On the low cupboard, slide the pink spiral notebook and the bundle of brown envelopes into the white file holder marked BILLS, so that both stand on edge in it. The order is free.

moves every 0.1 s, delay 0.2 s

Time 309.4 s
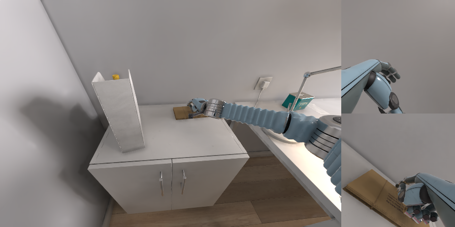C538 R536603386498599514489486598000t534619586i532669626m506562569r491558563l479558556e599551294 L473434347502592539495539408108t516477626i525345627m506345627r489344622l472344603e441472272

R496488512490500499500i500498501 L500499499
R496490511491500499500i500504498
R496493508494500499500i501506497e489489509
R498496504497500500500
Ri500502498
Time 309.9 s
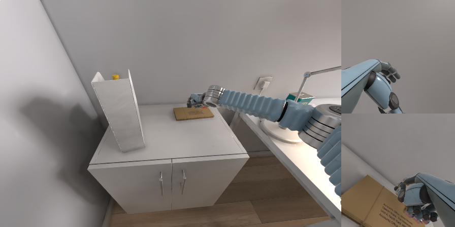C538 R534598390500600502489498599000t534619586i531663629m506562569r491558563l479558556e593545299 L472434347502592539495539408108t516477626i525345627m506345627r489344622l472344603e441472272

Ri500501499
hold
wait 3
R501500500
hold
hold
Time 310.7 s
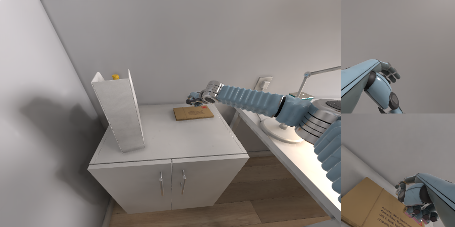C538 R534597390500600500489500599000t534619586i532667627m506562569r491558563l479558556e593544299 L472434347502592539495539408108t516477626i525345627m506345627r489344622l472344603e441472272

hold
Rt500498503m500500501
Rt499484524i498501498m500500513r499500507l500499502
Rt494450543i495502495m499527544r499511536l501498520
Rt486413536i494507490m500579553r496553559l499523553
Rt484413513i495503493m500604533r496600545l495576553
Rt488439494m501581505r497599514l490605517
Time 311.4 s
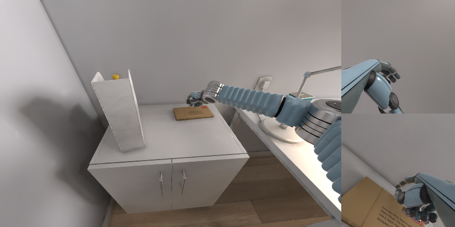C538 R534597390500600500489500599013t532591620i528668624m506572600r491561586l480555569e593544299 L473434347502592539495539408108t516477626i525345627m506345627r489344622l472344603e441472272

Rt494468489i499499499r502562491l496583485
Rm501511495l498540475
Rr502508496l501513487
Rm500502499
hold
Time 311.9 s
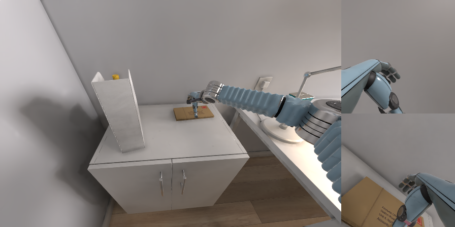C538 R534597390500600500489500599108t517511620i525670618m507669619r489668615l472663595e593544299 L473434347502592539495539408108t516477626i525345627m506345627r489344622l472344603e441472272

R500502499t499509506i500488508m500488508r500488508l500491509
R500506498500499500500t499511507l500491510
R500510497500497500500t500516505i500488507m500488507r500487507l500492509
R500511497500497500500t500508502i500495502m500495502r500493503l500496504
R500508497500498500500t500503501m500499500l500496503
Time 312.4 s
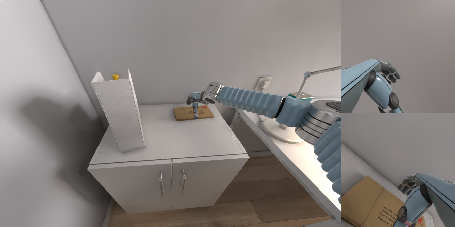C538 R534599390500600500487500599108t516521626i525660625m507659625r489660621l472659600e594545299 L473434347502592539495539408108t516477626i525345627m506345627r489344622l472344603e441472272

R500503499t500503502i500497501m500500499l500498502
Rr500498501
Rt500504501i500496502m500498501
Rt500504500i500496502m500498501l500501500
R500500499t500505501i500496502
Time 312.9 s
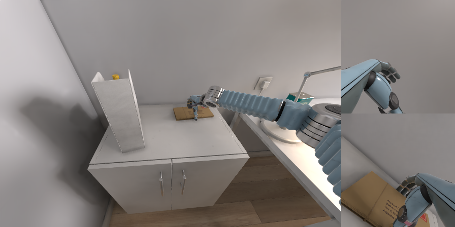C538 R534602389500600500485500599108t516526628i525656627m507657625r489655622l472654604e594546298 L473434347502592539495539408108t516477626i525345627m506345627r489344622l472344603e441472272

Rt500505501i500495502m500497501
Rt500506501i500494502m500496501r500498501l500500501
Rt500507500
Rt500507501i499493503
Rt500513500i499487503m500490502l500495502
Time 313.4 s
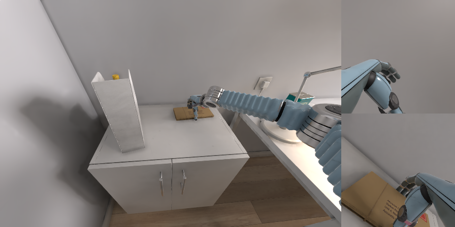C538 R534602389500600500485500599108t516528628i525654627m507655627r489655623l472654604e594546298 L473434347502592539495539408108t516477626i525345627m506345627r489344622l472344603e441472272

Rt500513500l500496500
Rt500510500i500490502m500492501r500499500
Rt500507501i500492502m500494501
Rt500507501i500493502
R501500498500498500500t500507501i500494502m500495501
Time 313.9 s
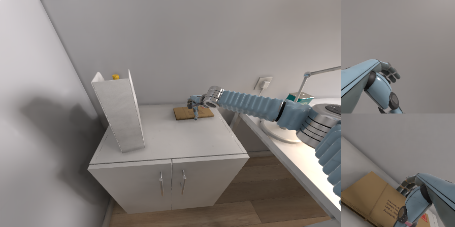C538 R534602389500600500485500599108t516528626i525653627m507654627r489655623l472648606e594547298 L473434347502592539495539408108t516477626i525345627m506345627r489344622l472344603e441472272

R502500494500494500500r500499500
R505500488499489500500
R507499483499485500500
R508499481499483500500
R509500481500482500500
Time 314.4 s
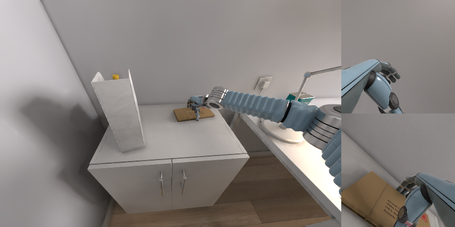C538 R536602386500600500473500596108t516528626i525653627m507653626r489654622l472649606e600544294 L473434347502592539495539408108t516477626i525345627m506345627r489344622l472344603e441472272

R509500480500482500500
R508500480499482500500
R508499481499482500500i500495501m500496501e510490489
R509499481499483500500
R509499481499483500500
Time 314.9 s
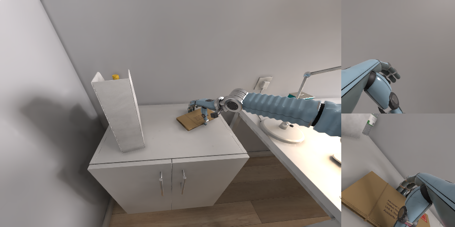C538 R540602375501600500442500581108t516528626i525653627m507653626r489654622l472649606e608539286 L473434347502592539495539408108t516477626i525345627m506345627r489344622l472344603e441472272

R509499481499482501500
R508500481499481501500
R508499481500482500500t501506501
R508499480500482500500
R508499480499482500500
